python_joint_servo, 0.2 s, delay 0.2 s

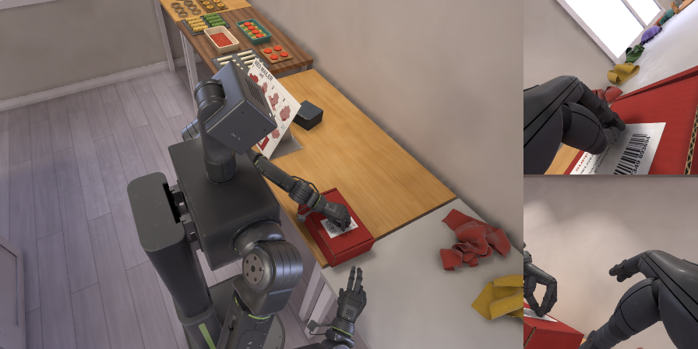R joints -36 17 17 107 142 -59 -107, 330 -228 968, 63 69 -36, 38 13 92, 81, tips 13 -11 103, 20 88 105, 5 90 105, -8 34 56, -18 33 50. L joints 29 32 -70 107 -2 -27 44, 448 -49 913, 33 -37 -87, -58 65 -50, 0, tips 10 -37 101, 19 -40 105, 3 -42 106, -10 -42 102, -23 -44 92. Torso joints 829. Base. Camera -66 -435 1884, 28 58 -77, 90 -43 1
right.servo_j([-0.626, 0.296, 0.295, 1.870, 2.485, -1.025, -1.859])
right.gripper.move(0.081)
right.move_thumb(0.013, -0.011, 0.103)
right.move_index(0.020, 0.088, 0.105)
right.move_middle(0.005, 0.090, 0.105)
right.move_ring(-0.008, 0.034, 0.056)
right.move_little(-0.018, 0.033, 0.050)
left.servo_j([0.508, 0.551, -1.226, 1.862, -0.034, -0.479, 0.763])
left.gripper.move(0.000)
left.move_thumb(0.010, -0.037, 0.101)
left.move_index(0.019, -0.040, 0.105)
left.move_middle(0.003, -0.042, 0.106)
left.move_ring(-0.010, -0.042, 0.102)
left.move_little(-0.023, -0.044, 0.092)
torso.move(0.829)
base.move(0.000, 0.000, 0.000)

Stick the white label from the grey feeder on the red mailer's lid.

right.servo_j([-0.627, 0.295, 0.295, 1.871, 2.485, -1.025, -1.859])
right.move_index(0.020, 0.089, 0.105)
left.servo_j([0.409, 0.578, -1.206, 1.977, -0.108, -0.539, 0.765])
left.move_thumb(0.017, -0.071, 0.080)
left.move_index(0.016, -0.020, 0.094)
left.move_middle(0.004, -0.031, 0.098)
